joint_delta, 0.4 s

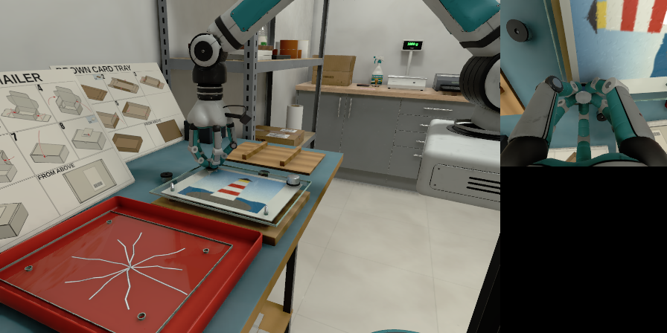R joints -19 37 92 0 51 -16, 611 188 61, 0 0 -100, 82 58 0, 20, tips 0 -19 145, 17 -6 145, 10 14 145, -10 15 146, -17 -6 146. Torso joints 662. Base. Camera 168 779 315, 46 -82 -34, -87 -50 3

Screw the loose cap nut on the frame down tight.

R500499501501502985485t500507496i489505494m493490494r507489493l513504493 B500500500
